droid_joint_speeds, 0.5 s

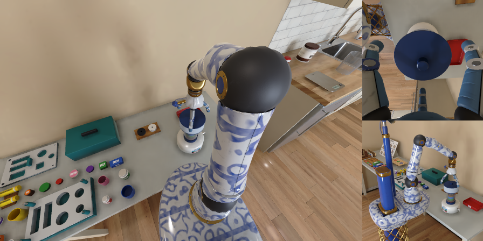R joints 13 8 5 118 -1 54 18, 422 -54 287, 0 0 -100, 90 -43 0, 142, tips 0 -89 142, 77 45 143, -77 45 143. Torso joints 573. Base. Head -17 53. Camera 11 130 829, 58 -17 -80, -29 -96 0

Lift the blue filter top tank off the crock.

[-0.01, 0.10, -0.01, 0.08, -0.01, -0.18, 0.01, 0.00, 0.000, 0.000, 0.000, 0.000, 0.000, 0.000, 0.000, 0.000, 0.000, 0.000, 0.000, 0.000, 0.000, 0.00, 0.00]
